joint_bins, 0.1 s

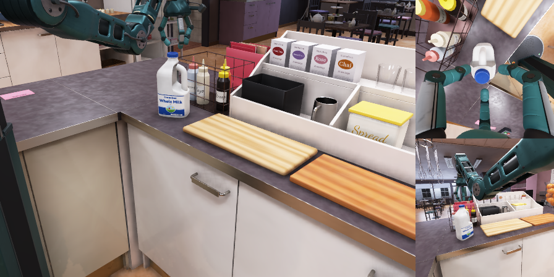R joints -59 62 77 -14 -100 -167, 407 487 1187, 1 1 -100, -79 -62 -2, 59, tips 0 -38 152, 33 19 152, -33 19 152. Torso joints 734. Camera 313 -793 1430, 15 88 -44, 99 -15 2

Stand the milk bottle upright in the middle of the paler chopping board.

126 128 126 128 129 129 103 128 128 128 128 128 128 128 128 128 128
